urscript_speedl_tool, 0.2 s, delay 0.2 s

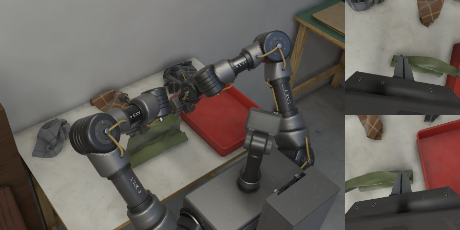R 50 1079 1146, -26 90 35, 80 0 60, 2. L -103 1068 1032, -26 90 35, 80 0 60, 2. Base. Camera 1212, 2 69 72, 100 -3 0

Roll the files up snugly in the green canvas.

speedl(in_tool([-0.008, -0.002, -0.004, 0.00, 0.00, 0.00]), a=5) # right
rq_move(255) # right
speedl(in_tool([-0.012, 0.000, -0.003, 0.00, 0.00, 0.00]), a=5) # left
rq_move(255) # left
set_base([0.000, 0.000, 0.00])
